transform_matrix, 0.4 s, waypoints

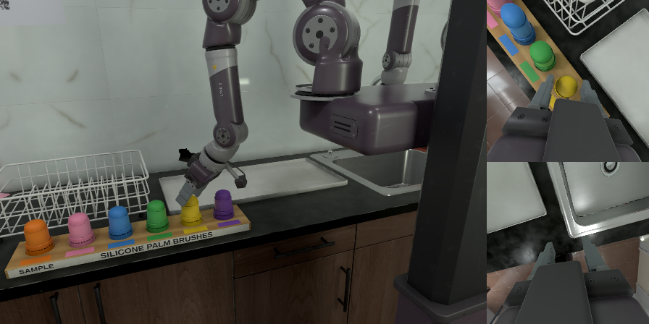R 333 -217 200, 12 -2 -99, -10 -99 0, 56. L 307 422 98, 43 40 -81, 68 -73 0, 54. Base. Camera -492 553 451, 89 -32 -31, -34 -94 -2
right matrix: 0.987 -0.104 0.125 0.333 -0.103 -0.995 -0.016 -0.217 0.126 0.003 -0.992 0.200; gripper: 0.056
left matrix: 0.589 0.683 0.433 0.307 0.553 -0.731 0.400 0.422 0.589 0.004 -0.808 0.098; gripper: 0.054
base: 0.000 0.000 0.000

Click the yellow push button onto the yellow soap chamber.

right matrix: 0.987 -0.104 0.124 0.333 -0.103 -0.995 -0.016 -0.217 0.125 0.003 -0.992 0.199
left matrix: 0.587 0.687 0.429 0.305 0.558 -0.727 0.401 0.417 0.587 0.004 -0.810 0.128; gripper: 0.059
